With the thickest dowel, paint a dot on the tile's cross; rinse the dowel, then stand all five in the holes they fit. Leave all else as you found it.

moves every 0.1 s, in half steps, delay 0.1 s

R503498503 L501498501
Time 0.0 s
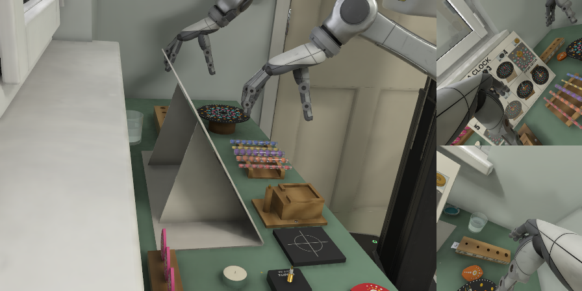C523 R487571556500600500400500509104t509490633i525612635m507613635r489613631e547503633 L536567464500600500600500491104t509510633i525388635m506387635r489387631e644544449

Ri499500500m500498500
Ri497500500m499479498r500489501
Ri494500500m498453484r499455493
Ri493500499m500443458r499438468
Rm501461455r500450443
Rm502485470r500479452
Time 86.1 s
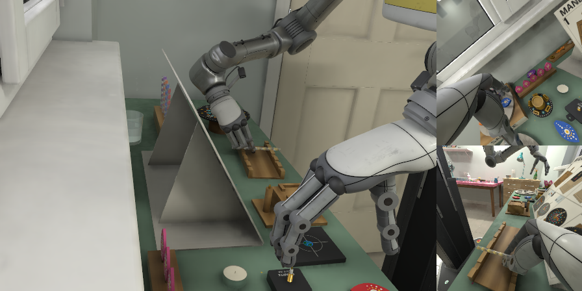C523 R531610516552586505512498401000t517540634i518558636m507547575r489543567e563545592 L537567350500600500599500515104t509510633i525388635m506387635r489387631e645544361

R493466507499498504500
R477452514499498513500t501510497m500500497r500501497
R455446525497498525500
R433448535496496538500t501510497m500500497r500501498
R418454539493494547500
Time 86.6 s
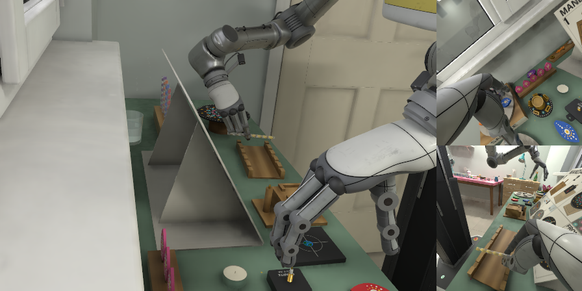C523 R525601519542591504513498401000t517540634i518558636m507547571r489544563e562540597 L537567350500600500599500515104t509510633i525388635m506387635r489387631e645544361

R407456539493494552500t501510497m500501498r500501498
R402458535494496554500
R398460528493496555500
R398462520491494557500t501510497i501490496m500501500r499501500
R400466510493494558500
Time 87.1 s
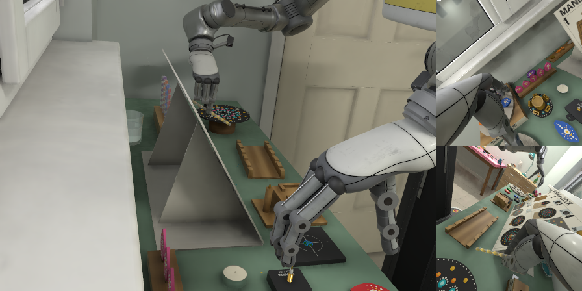C523 R497589528496600499519500402000t517540634i518558636m507548568r489545560e561533604 L537567350500600500599500515104t509510633i525388635m506387635r489387631e645544361

R408472501494496557500
R422482493496496552500e507522482
R441492489494496542500e510526479
R459502490496496533500
R477506491497498520500
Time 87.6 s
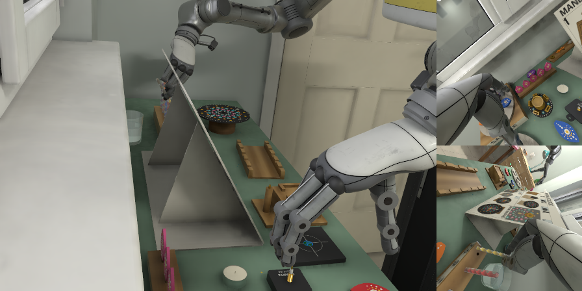C523 R472583528451587492523504403000t517540634i518558635m507549568r488546561e562536602 L537567350500600500599500515104t509510633i525388635m506387635r489387631e645544361

R493504496
hold
hold
hold
hold
R504508501499502501500
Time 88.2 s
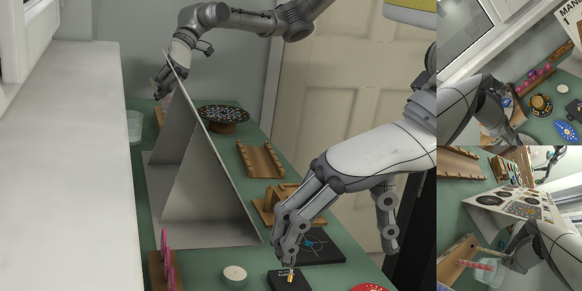C523 R469583526444582490523504403000t517540634i518558635m507549568r488546561e563538600 L537567350500600500599500515104t509510633i525388635m506387635r489387631e645544361

R508516503497502500500
R508518503497502500500
R506514503
R503508500t501510496
R499504499t501510496
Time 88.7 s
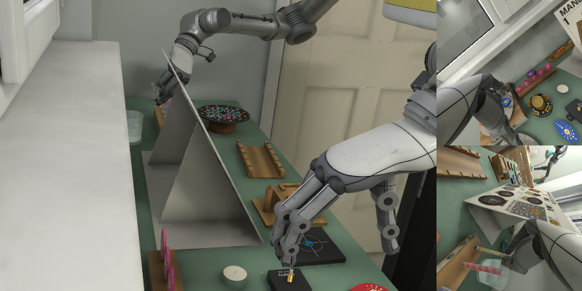C523 R470587527444582490522503402000t517540634i518558635m507549568r488546561e565539600 L537567350500600500599500515104t509510633i525388635m506387635r489387631e645544361

R499502499t501510497
R499502499t501510497
R503500500497500506500t501510497
R508498503496500513500t501511497
R517498506493500521500t501511497
